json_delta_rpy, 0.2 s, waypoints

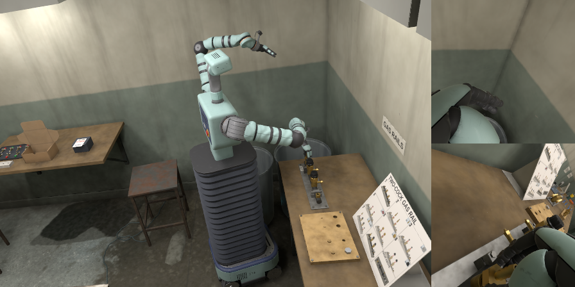R 449 -132 66, -1 0 -100, 3 -100 0, 19, tips 12 22 104, 18 54 106, 3 54 105. L 427 238 597, 65 -55 -53, -41 -84 36, 81, tips 13 10 103, 18 -89 104, 3 -89 105. Base. Camera -292 -1665 1287, 12 84 -53, 96 -24 -16

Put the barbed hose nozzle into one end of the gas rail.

{"right": {"position": {"x": -0.5, "y": -0.2, "z": -4.8}, "rotation": {"roll": 0.0, "pitch": -0.1, "yaw": 0.0}, "grip": 0.05, "thumb": {"thumb_x": 3.0, "thumb_y": 17.0, "thumb_z": -5.5}, "index": {"index_x": -1.0, "index_y": -13.0, "index_z": -4.5}, "middle": {"middle_x": 0.0, "middle_y": -5.5, "middle_z": -2.0}}, "left": {"position": {"x": 0.1, "y": 0.0, "z": 0.0}, "rotation": {"roll": 0.1, "pitch": 0.0, "yaw": 0.0}}}
